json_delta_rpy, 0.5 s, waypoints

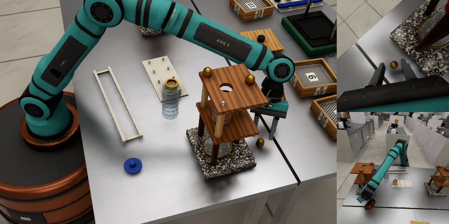R 552 -723 52, -39 -31 -87, -63 78 0, 44. Base. Camera -143 -1150 1008, 39 54 -75, 81 -59 0

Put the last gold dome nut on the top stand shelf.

{"arm": {"position": {"x": 0.1, "y": -0.6, "z": -31.6}, "rotation": {"roll": 0.2, "pitch": 0.3, "yaw": -0.4}}, "base": {"forward": 0.0, "left": -0.1, "turn_left": 0.0}}
